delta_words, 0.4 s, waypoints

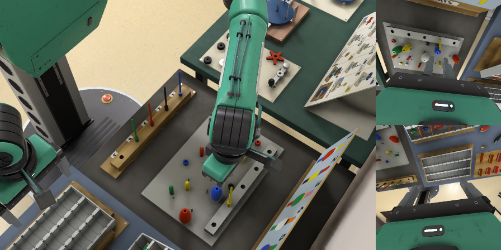R -273 734 310, 0 100 0, -61 0 -79, 110. L 67 889 417, -1 100 1, -61 0 -79, 23. Base. Camera 1797, -1 85 53, 100 2 0

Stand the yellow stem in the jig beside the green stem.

R down 1 L right 18 down 2 near 15 tipnear 1 B501500500
